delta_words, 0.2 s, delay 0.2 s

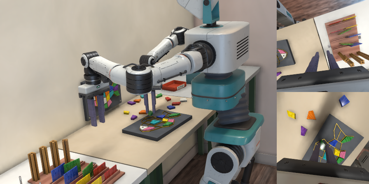R 11 686 1846, 0 100 0, 97 0 -24, 23. L -209 575 1466, 0 100 0, -64 0 -77, 34. Base. Camera 751, -2 30 95, 100 8 0

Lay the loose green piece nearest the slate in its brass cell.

R left 32 down 5 near 26 cw 10 tipleft 1 close 6 L right 0 tipaway 0 B500500500
